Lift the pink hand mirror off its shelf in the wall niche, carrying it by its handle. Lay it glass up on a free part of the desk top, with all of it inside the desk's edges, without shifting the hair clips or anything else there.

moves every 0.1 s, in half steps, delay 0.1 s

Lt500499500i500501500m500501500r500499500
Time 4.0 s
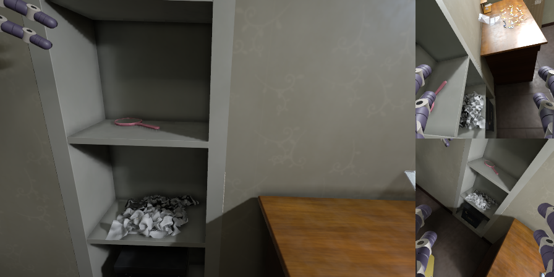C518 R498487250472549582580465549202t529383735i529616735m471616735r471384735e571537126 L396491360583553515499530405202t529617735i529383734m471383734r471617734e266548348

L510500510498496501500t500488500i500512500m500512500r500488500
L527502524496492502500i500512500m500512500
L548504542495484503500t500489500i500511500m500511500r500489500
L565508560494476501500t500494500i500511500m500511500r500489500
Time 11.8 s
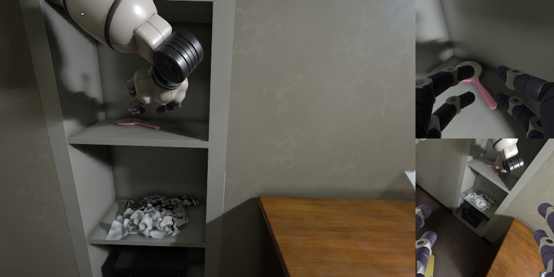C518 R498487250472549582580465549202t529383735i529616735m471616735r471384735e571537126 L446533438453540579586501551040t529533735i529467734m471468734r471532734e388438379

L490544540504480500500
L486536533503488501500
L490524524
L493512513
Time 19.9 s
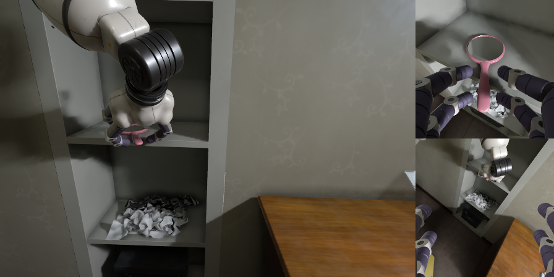C518 R498487250472549582580465549202t529383735i529616735m471616735r471384735e571537126 L443549404465561571590500544047t529536735i529464734m471464734r471536734e379434377

hold
hold
Lt500495500i500505501m500507501r500493501
Li500505500m500506501r500494501
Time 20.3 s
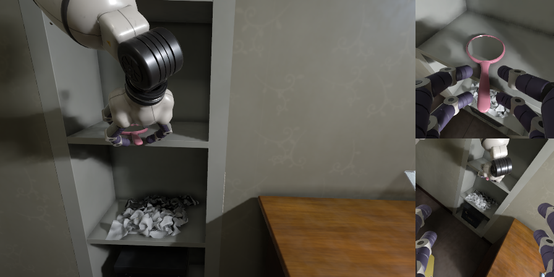C518 R498487250472549582580465549202t529383735i529616735m471616735r471384735e571537126 L443549404465561571590500544047t529536735i529464734m471464734r471536734e379431375

Lm500507501r500493501
Li500502500m500509499r500491499
Lm500509499r500491499
Lm500510498r500490498
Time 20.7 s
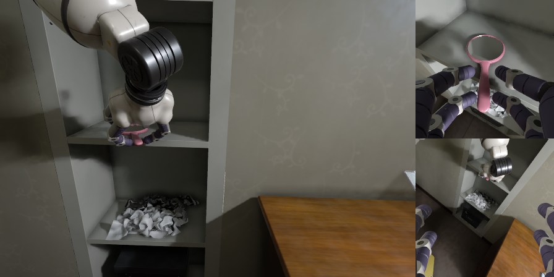C518 R498487250472549582580465549202t529383735i529616735m471616735r471384735e571537126 L443549404465562571590500544037t529531735i529469735m471475735r471525735e379431375

Lm500509498r500490498
Lm500510498r500490498
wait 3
L497500495500502500500e489508509
L493500488497506499500e474516514
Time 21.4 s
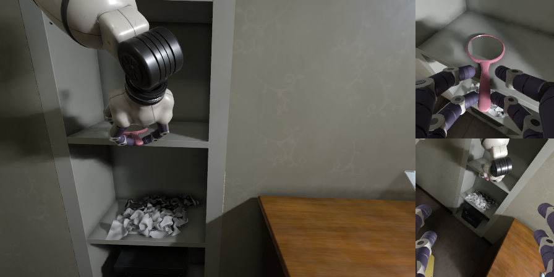C518 R498487250472549582580465549202t529383735i529616735m471616735r471384735e571537126 L443549404465562571590500544037t529532735i529469735m471476736r471524736e379431375

L489500483495512498500e460514515
L486498478495514498500e453506510
L485500472494518497500
L484502467492518498500
